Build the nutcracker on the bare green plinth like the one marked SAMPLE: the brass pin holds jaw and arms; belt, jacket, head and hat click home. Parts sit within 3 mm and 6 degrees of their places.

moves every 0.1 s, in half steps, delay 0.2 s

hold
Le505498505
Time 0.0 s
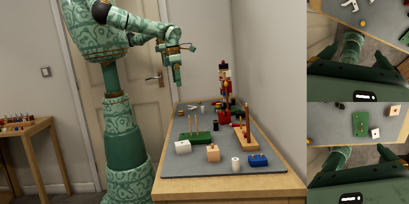C513 R520548508500600500502500400110e455462495 L512534610500600500503500400110e462485661

Le514496514
R500498500
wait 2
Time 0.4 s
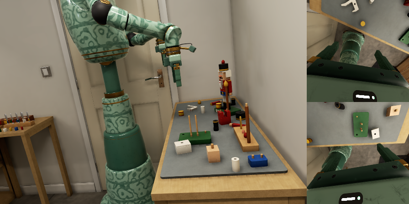C513 R520548508500600500502500400110e455462495 L512534610500600500503500400110e464485663

L498498500
B500498495
B499491483
B498483466
B498475451
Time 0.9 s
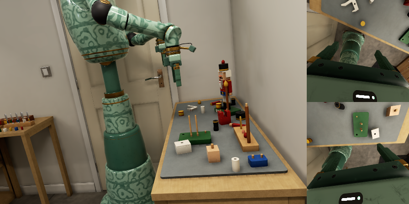C513 R518547507500600500501500400110e453462493 L512534609500600500502500400110e465485661

B497469439
R497502494 B496466433
B495465431
B496467434
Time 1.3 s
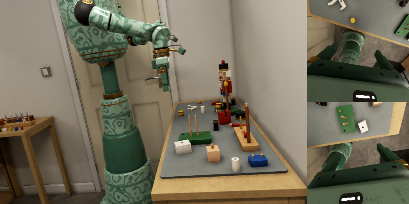C513 R500548482500600500486500401110e431462478 L509534584499600500487500401110e471485641

B496471442
B497477454
B499484469
B500492486
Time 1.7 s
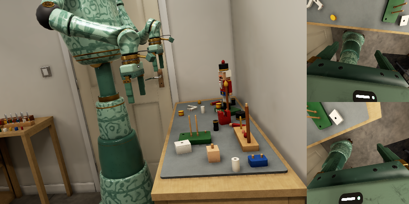C513 R472548457500600501468501405110e405462467 L499534555500600500469500405110e473485621

hold
hold
hold
hold
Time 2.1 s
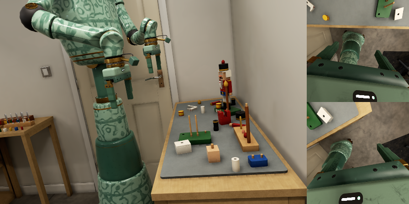C513 R466548452500600501464501407110e401462465 L497534549500600500465500406110e473485617

hold
hold
hold
hold
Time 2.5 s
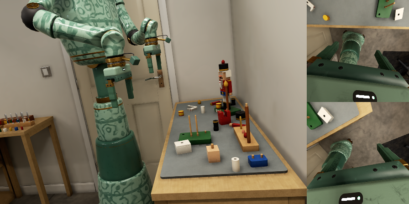C513 R466548453500600500464500407110e402462465 L497534550500600500465500406110e473485617

L510474501
L522444495
L533416492
L541400492e526476466
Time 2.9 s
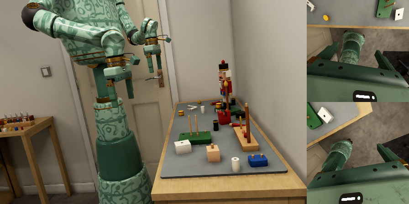C513 R466548453500600500464500407110e402462465 L499531550500600500466500406110e474484616

L546388494e560460478
L546384496e603436498
L536380499500500500500e638406520
L523380507e646378533
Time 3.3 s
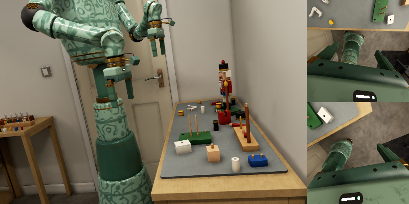C513 R466548453500600500464500407110e402462465 L507509548500600499465499406110e486476612

L506378515e630358537
L493378521e605346534
L477380525e578348528
L466382529
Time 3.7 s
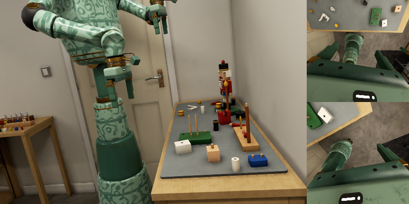C513 R466548453500600500464500407110e402462465 L512483549501600499465499406110e513448619

L462386529e533372518
L463392527e520378517
L469412522e510404513
L476438517e504438512
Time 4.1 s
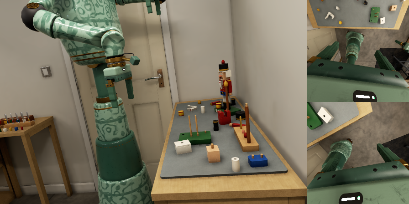C513 R466548453500600500464500407110e402462465 L505459554501600499465499406110e521420623

L487466510
hold
hold
hold
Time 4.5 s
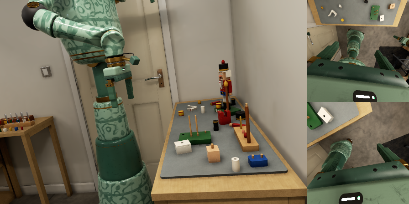C513 R466548453500600500464500407110e402461466 L501448557500600499465499406110e522412624

hold
hold
L498502500e501494504
L500506500e501488506
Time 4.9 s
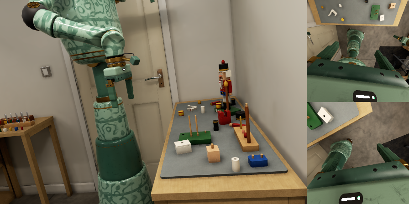C513 R466548453500600500464500407110e402461466 L501448557499600499465499406110e522412624

R500498500e497504496 L502508500e499484506
Re495506495 L500510502e499486506
Re495508493 L498512502e499492504
Re495506493 L498512500500498500500e499496504
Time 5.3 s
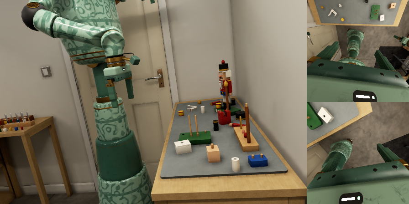C513 R466548453500600500464500407110e401462465 L501450557500600499465499406110e522409626

Re495508495 L500516500e498502502
Re495510493 L500520500e499506504
Re493510493 L500522500e499506504
Re493512491 L500524502e499508504
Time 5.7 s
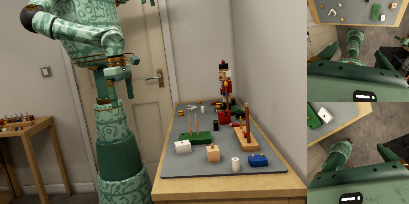C513 R466547453500600500464500407110e400464464 L501453557499600499466499406110e521409626

Re493512491 L498524502e499510504
Re493514491 L498528502e498514502
Re493514491 L500530500e498516502
Re492516489 L500532500e498520502
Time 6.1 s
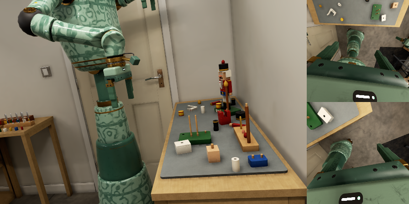C513 R466547453500600500464500407110e399467462 L501459557500600500466499406110e521412627

R500498500e492516489 L500534500e498522502
Re492518489 L498536500e498524502
Re492516489 L498536502e498524502
Re494518489 L498538502e498526502
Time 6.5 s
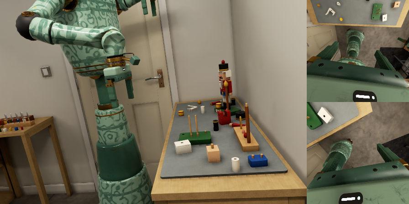C513 R466547453500600500464500407110e397470459 L501467557500600500466499406110e520416627

Re494518489 L500540502e498528502
Re493520491 L500542500e498530500
Re495520491 L500542500e498532500
R498498500e495520491 L500542500e498532500
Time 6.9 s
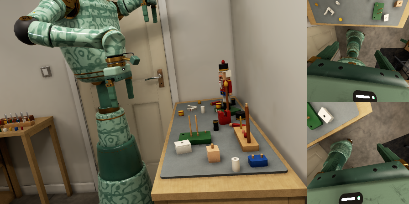C513 R466547453500600500464500407110e396474457 L501476557500600500466499406110e520422628

Re495520491 L500544502e500534500
Re495518491 L498544502e500534500
Re497520490 L498546500e500536500
Re497522492 L500548500e500536500
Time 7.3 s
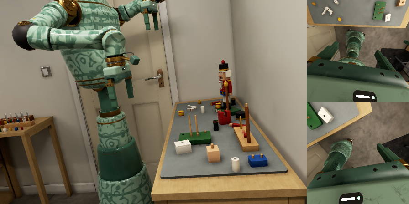C513 R466547453500600500465500406110e395478455 L501485557499600500466499406110e520429628

Re497522492 L500548500e500536500
Re497522492 L500546500e502536500
Re497522492 L500544500e502536500
Re497522494 L500542502e500534500
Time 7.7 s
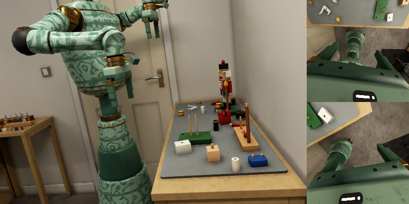C513 R466547453500600500465500406110e394483453 L501496557499600500466499406110e520437627

Re499522494 L500542502e502534500
Re499520494 L498540500e502534500
Re499520494 L498540500e502534498
Re499524494 L500540500e502532500
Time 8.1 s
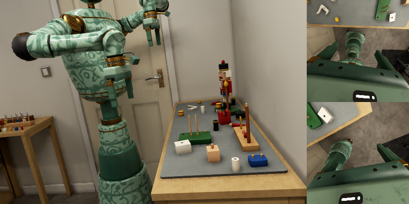C513 R466547453500600500465500406110e394487452 L501505557500600499466499406110e520445627

Re499524496 L500542500e502534500
Re499524496 L500540502e502534500
Re499524496 L500540502e502534500
Re501526496 L500540500e504534497
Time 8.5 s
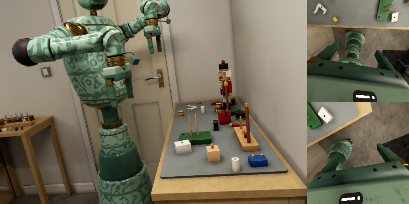C513 R466547453500600500465500406110e394492451 L501514557499600500466499406110e521452627

Re501524496 L498538500e504532497
Re501524496 L498538500e504532497
Re501526496 L500540502e504532497
Re501528496 L500538502e504532497
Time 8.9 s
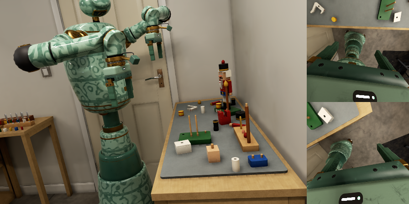C513 R466547453500600500465500406110e394497450 L501522557500600499466499406110e522459627

R500500502e503528496 L500538500e504532497
Re503530496 L500536500e504532497
Re504532497 L498536500e504532497
Re506530497 L498534500e504530497
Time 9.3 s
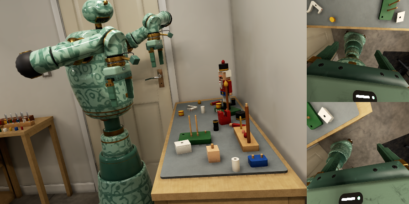C513 R466547453500600500465500406110e394503449 L501530557500600500466499406110e522466626

Re506530497 L498532500e504528497
Re506528497 L500530502e504526499
Re506524497 L500528502e504524499
Re506522497 L500528500e504520497
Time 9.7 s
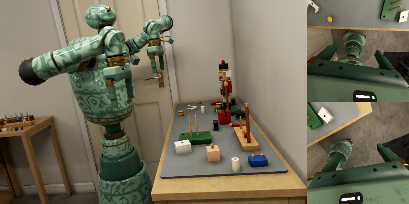C513 R466547453500600500465500406110e396509449 L501537557500600500465499406110e523472626

Re504522497 L500526500e502516498
Re504520497 L498522500e502516498
Re504518497 L498520500e502516498
Re504516497 L500516500e502512498
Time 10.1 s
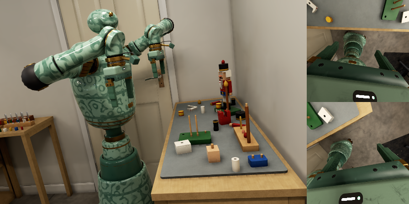C513 R466547453500600500465500406110e397514448 L501543557500600500466499406110e524476625

R498502502e504514497 L498516502e502510500
R498502502e502512500 L498514502e500508500
Re502510500 L500512500e500506498
R500500500 L500508500e500504498
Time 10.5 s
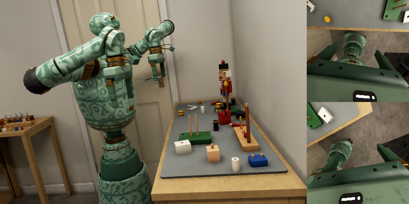C513 R466548453500600500465500406110e398516448 L501546557500600500465499406110e524478625

R500502500 Le498500498
L498504502
hold
hold
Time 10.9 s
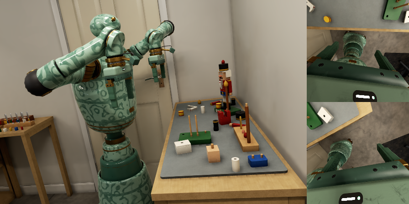C513 R466548453500600500465500406110e398518447 L501548557500600500465499406110e524478625

L508518517500498500460
L519538536500496500460
L530560557500494500470
R500498502 L538574570500492500500
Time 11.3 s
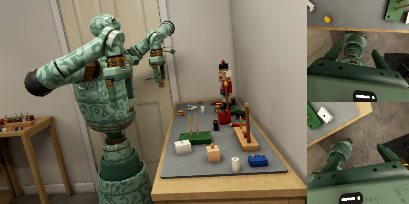C513 R466548453500600500465500406110e398518447 L503552561500600500467499406070e525480628

L541582577500492500500
L541582577500490500500
L541582577500488500500
L541582577500488500500
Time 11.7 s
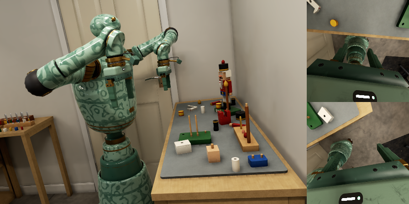C513 R466548453500600500465500406110e398518447 L512568576499600499473499404060e530492643

L541584577502488500500
L539582578502490500500
L538582574500490498500
L535580568500492498500
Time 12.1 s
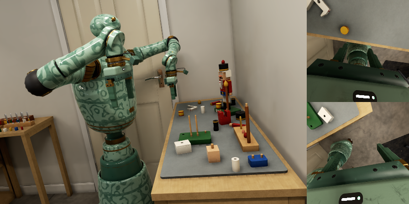C513 R466548453500600500465500406110e398518447 L520586592499600500481499402060e530504660

L525570549
L516554528500496500500
L506528511
L501508504
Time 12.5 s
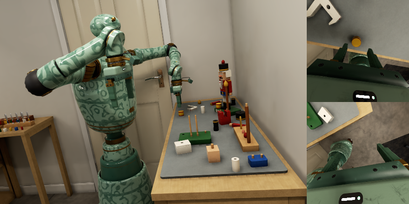C513 R466548453500600500465500406110e398518447 L526601603499600499485499401060e528514669

hold
hold
hold
hold
L500498498
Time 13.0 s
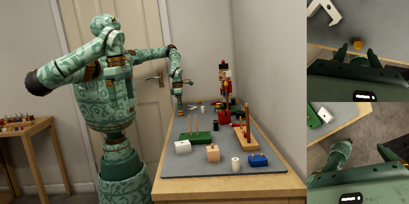C513 R466548453500600500465500406110e399518447 L526602604499600499486499401060e527515669

hold
hold
hold
L500516500500502498500
L500532500
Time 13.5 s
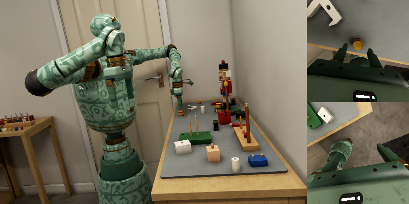C513 R466548453500600500465500406110e399518447 L526602603499600499486499401060e527515669

L498538502
L500534502500500498500
L500530500
L498526500
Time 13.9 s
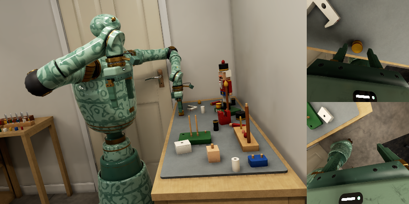C513 R466548453500600500465500406110e399518447 L526609604500600499485499401060e528519668

L498516500500500500500
L500504500
hold
L500498500500500500460
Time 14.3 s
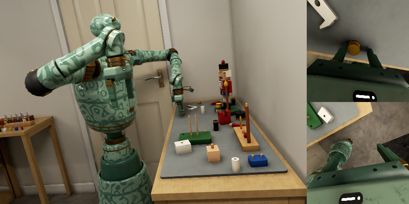C513 R466548453500600500465500406110e399518447 L526613604501600499485500401060e528522667

L500498500500500500460
L500500500500500500460
L498500500500500500490
L498500500500500500490
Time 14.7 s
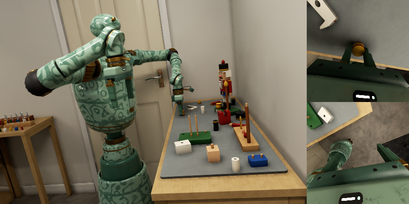C513 R466548453500600500465500406110e399518447 L526613603501600499485500401033e528522667

L500500500500500500490
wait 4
L498478500
L498456500
L500434500
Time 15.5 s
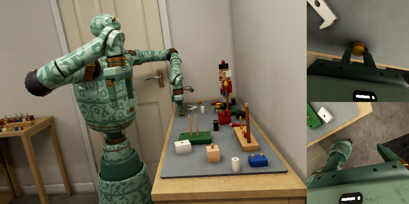C513 R466548453500600500465500406110e399518447 L526612603501600499485500401033e528521667

L500422502
L500430502
L498450500
L498472500
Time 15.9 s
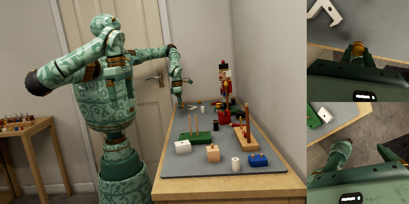C513 R466548453500600500465500406110e399518447 L526597604501600499485499401033e527512670

L500490500
hold
hold
hold
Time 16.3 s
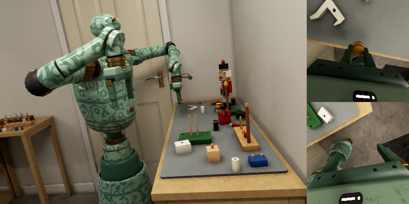C513 R466548453500600500465500406110e399518447 L526594604501600500485500401033e527510671

hold
B502499496
B506496486
B513493473
B518490461
B522487454
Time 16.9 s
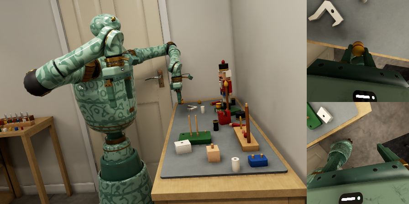C513 R463547451500600500462500407110e395518446 L528594600501600499482499402033e532510664

B522487453
B520488457
B516491466
B510494479
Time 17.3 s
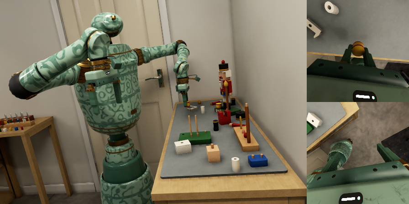C513 R452548437500600500450500413110e383518442 L535594576500600500469500405033e547510640

hold
hold
hold
hold
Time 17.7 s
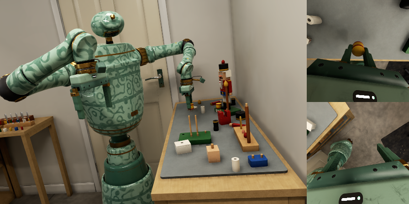C513 R446548432500600500446500416110e379518441 L537594567500600500464500407033e551510633

hold
hold
hold
L502500471500496500500
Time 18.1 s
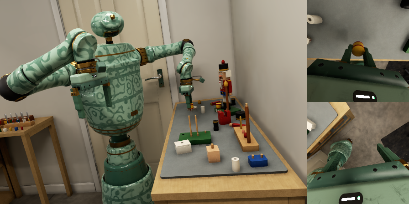C513 R446548432500600500446500416110e379518441 L537594567500600499465500406033e551510633

L508502436500492500500
L511502404500484500500
L515502383500478500500
L516502375498472500500
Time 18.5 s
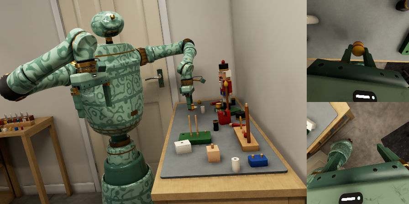C513 R446548433500600500446500416110e379518441 L538594559500600500469500405033e553510620

L515504373498470500500
L515504371498470498500
L513504371498470498500
L514506375498474500500
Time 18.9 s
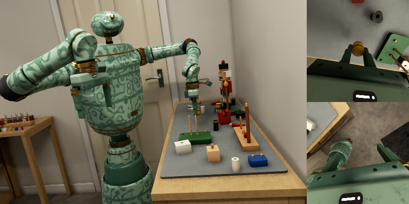C513 R446548433500600500446500416110e379518441 L541595532499600501488501401033e550512594

L513514385498478500500
L512526422498486498500
L507534461
L504526487498498498500
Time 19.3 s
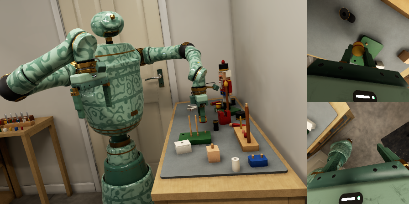C513 R446548433500600500446500416110e379518441 L543598507499600501506501400033e541519573

hold
hold
hold
hold
